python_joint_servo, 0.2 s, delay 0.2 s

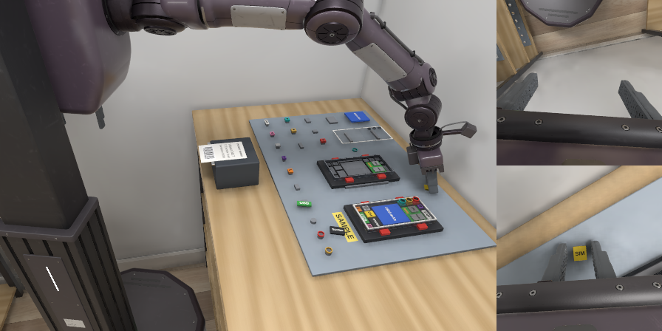R joints 61 97 -115 53 -36 11 -20, 142 -853 26, -5 -38 -93, -99 14 0, 32. L joints -25 10 -22 134 -2 -108 26, 281 122 51, 0 0 -100, 0 100 0, 110. Torso joints 785. Base. Camera -590 -437 588, 80 6 -60, 9 -100 2
right.servo_j([1.073, 1.688, -1.999, 0.931, -0.627, 0.184, -0.346])
right.gripper.move(0.032)
left.servo_j([-0.431, 0.172, -0.388, 2.343, -0.040, -1.882, 0.461])
left.gripper.move(0.110)
torso.move(0.785)
base.move(0.000, 0.000, 0.000)

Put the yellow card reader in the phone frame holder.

right.servo_j([1.072, 1.689, -1.999, 0.935, -0.625, 0.179, -0.344])
right.gripper.move(0.016)
